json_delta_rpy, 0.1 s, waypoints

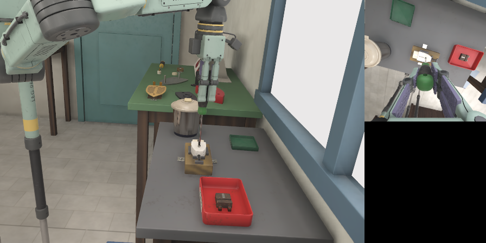R 684 148 915, 0 0 -100, 57 -82 0, 28. Base. Camera 879 -623 1123, -29 89 -35, 94 33 6

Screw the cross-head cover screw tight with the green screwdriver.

{"arm": {"position": {"x": 0.8, "y": 0.0, "z": -1.0}, "rotation": {"roll": 0.0, "pitch": 0.1, "yaw": -41.4}, "grip": 0.15}, "base": {"forward": 0.3, "left": 0.4, "turn_left": 0.0}}
